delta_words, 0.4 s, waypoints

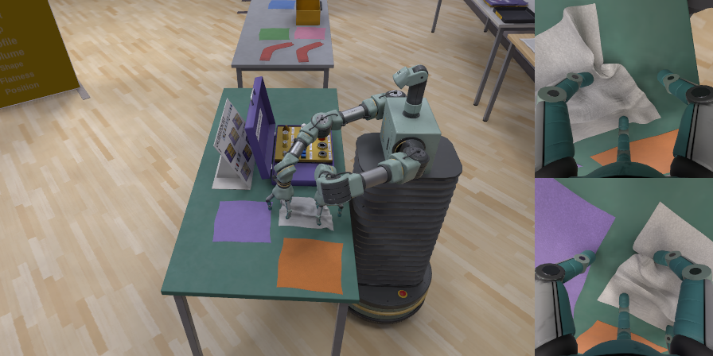R 19 1337 1318, -7 100 1, 99 7 -8, 91, tips 0 -53 147, 46 28 146, -46 27 146. L 213 1336 1274, 6 100 0, 100 -6 -7, 99, tips 0 60 147, 47 -29 147, -49 -29 147. Base. Camera 1354, -2 66 75, 100 4 0

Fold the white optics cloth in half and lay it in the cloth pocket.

R left 4 down 2 tipaway 0 close 2t500500500i500495501m500500500 L right 4 down 1 away 1 tipright 1 open 3t500500500i506501500m498502500 B500500500
